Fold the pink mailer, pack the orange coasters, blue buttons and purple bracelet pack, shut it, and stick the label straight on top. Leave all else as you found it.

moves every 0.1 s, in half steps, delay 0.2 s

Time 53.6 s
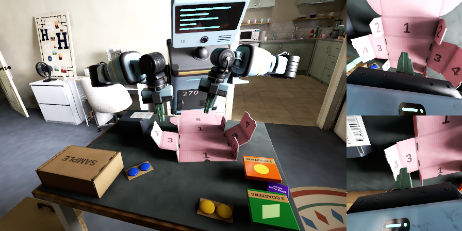C526 R481579401504600500600496496000e417540441 L529577413473596490592523470000e616541436

R500470470500534502509 L466496602471546510500
R549488445498560500510 L468500596471542510500
R574502434498574498500 L475520579477534509500
R576502432498578498512 L480542559484526507500
R574502430496578498500 L488572533492516504500
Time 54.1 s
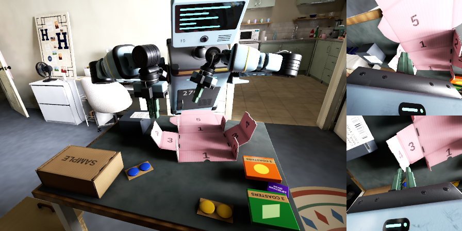C526 R478572395501600499596499472010e419536441 L521576438459589479572518433000e618540437

R576502430496578498507 L495592514496506502500
R576502430496578496500 L500588504e500550496
R576504432496576496507 L500574500
R572506434496574498500 L500558500
R568514436496570498503 L500544500
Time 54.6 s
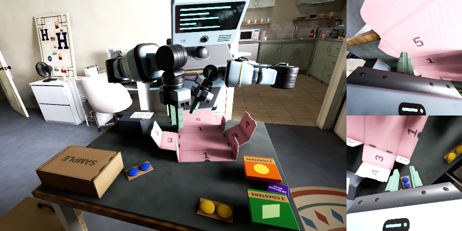C526 R500573374501600496546496411036e442533428 L518597446453585477562514423000e617551435

R551538443496554498500 L500524498
R533566452496536498500
R514592459498518500500
R504600466
R499566480
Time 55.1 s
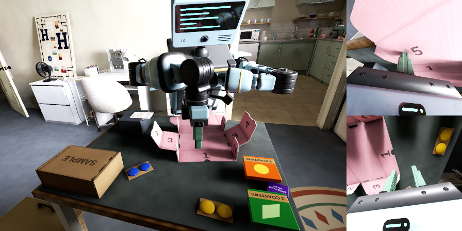C526 R514583359500600494497494400039e465537422 L518602446452585477562514423000e617556435

R498522494
hold
hold
R500524500e494502502 L500516498
R500546502500500498500 L500514498
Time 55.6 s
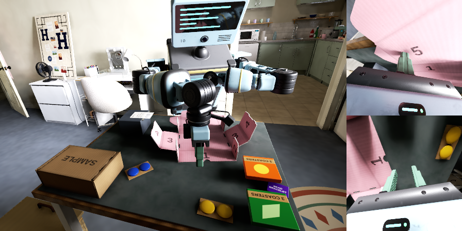C526 R514594356499600493497493400039e468544421 L518602446452585477562514423000e617556435

R500554506
R500548506
R501530510
R501512512
R501514518
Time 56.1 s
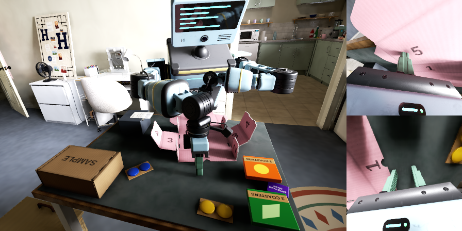C526 R514604357500600493497493400039e466547420 L518602446452585477562514423000e617556435

R501512522
R501504520
R501492514
R501482514
R501474518
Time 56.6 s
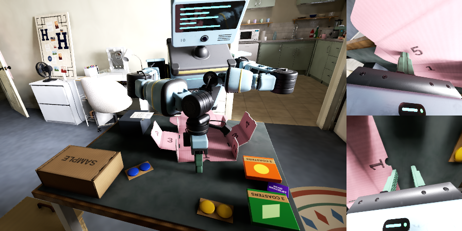C526 R514604360500600492497492400037e462547421 L518602446452585477562514423000e617556435

R503472524
R504472528
R506476538508498500500
R505478548512498499500
R507482554514498499500
